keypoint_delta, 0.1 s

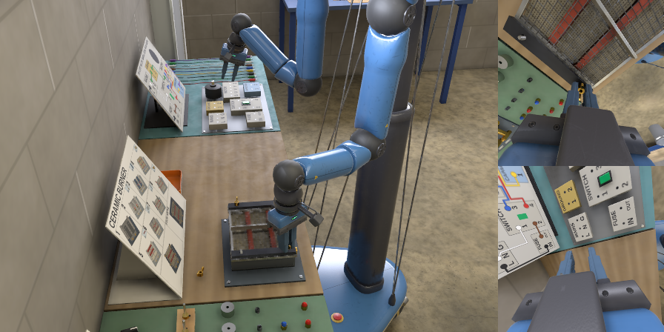R -96 790 1802, -25 95 16, 96 27 -8, 29. L 79 914 986, 0 100 0, 78 0 63, 13. Base. Camera 1841, -1 56 83, 100 2 0

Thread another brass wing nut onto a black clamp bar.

R500500500 L500502500494500485506500516 B500500500
